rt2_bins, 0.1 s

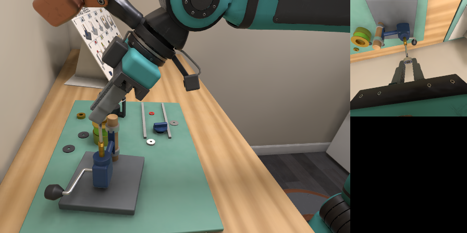R 800 -253 206, 55 -19 -82, 32 95 0, 20. Base. Camera 881 82 408, -49 -70 -52, -85 51 11

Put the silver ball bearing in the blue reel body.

0 128 128 121 128 128 128 218 128 128 128
